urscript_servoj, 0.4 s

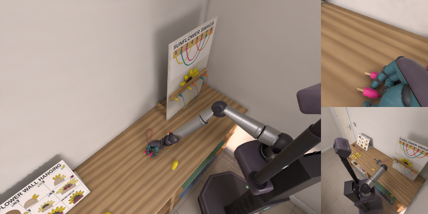R joints -39 90 43 63 50 -11 -62, 322 646 814, -35 34 -88, 70 72 0, 14, tips 16 26 124, 16 66 125, 6 44 74, -10 40 66, -21 39 60. Torso joints 802. Base. Camera -260 686 2096, 61 -12 -79, -20 -98 -1
servoj([-0.6791, 1.5679, 0.7462, 1.1011, 0.8734, -0.1839, -1.0856])
rq_move(218)
set_thumb([0.016, 0.026, 0.124])
set_index([0.016, 0.066, 0.125])
set_middle([0.006, 0.044, 0.074])
set_ring([-0.010, 0.040, 0.066])
set_little([-0.021, 0.039, 0.060])
set_torso([0.802])
set_base([0.000, 0.000, 0.0000])

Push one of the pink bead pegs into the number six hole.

servoj([-0.6797, 1.5763, 0.7529, 1.0954, 0.8633, -0.1887, -1.0850])
rq_move(255)
set_thumb([0.016, 0.034, 0.122])
set_index([0.016, 0.059, 0.123])
set_middle([0.006, 0.044, 0.068])
set_ring([-0.010, 0.040, 0.061])
set_little([-0.020, 0.039, 0.056])
set_base([0.000, 0.000, 0.0005])
